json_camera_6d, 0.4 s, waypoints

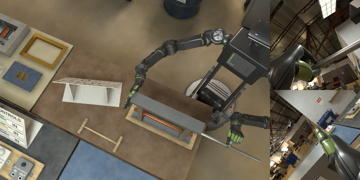R 40 68 1431, 47 82 -33, -88 44 -17, 30, tips 56 104 74, 27 144 97, 4 154 102, -17 145 97, -39 121 88. L 543 323 1432, -44 88 -16, 2 19 98, 4, tips 15 -33 124, 16 -60 125, 7 -45 62, -10 -43 56, -22 -42 51. Base. Camera 1710, 0 -37 -93
{"right": {"position": [0.040, 0.068, 1.431], "rotation": [-0.005, -0.373, -0.928, -0.883, 0.438, -0.171], "gripper": 0.030, "thumb": [0.056, 0.104, 0.074], "index": [0.027, 0.144, 0.097], "middle": [0.004, 0.154, 0.102], "ring": [-0.017, 0.145, 0.097], "little": [-0.039, 0.121, 0.088]}, "left": {"position": [0.543, 0.323, 1.432], "rotation": [-0.895, -0.433, 0.103, 0.021, 0.191, 0.981], "gripper": 0.004, "thumb": [0.015, -0.033, 0.124], "index": [0.016, -0.060, 0.125], "middle": [0.007, -0.045, 0.062], "ring": [-0.010, -0.043, 0.056], "little": [-0.022, -0.042, 0.051]}, "base": [0.000, 0.000, 0.000]}

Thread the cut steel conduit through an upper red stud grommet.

{"right": {"position": [0.041, 0.069, 1.431], "rotation": [-0.003, -0.373, -0.928, -0.883, 0.437, -0.172], "gripper": 0.030, "thumb": [0.056, 0.104, 0.074], "index": [0.027, 0.144, 0.097], "middle": [0.004, 0.154, 0.102], "ring": [-0.017, 0.145, 0.097], "little": [-0.040, 0.122, 0.085]}, "left": {"position": [0.541, 0.323, 1.432], "rotation": [-0.895, -0.434, 0.102, 0.020, 0.191, 0.981], "gripper": 0.000, "thumb": [0.020, -0.057, 0.115], "index": [0.019, -0.039, 0.116], "middle": [0.007, -0.045, 0.062], "ring": [-0.010, -0.044, 0.055], "little": [-0.021, -0.041, 0.051]}, "base": [0.000, 0.000, 0.000]}
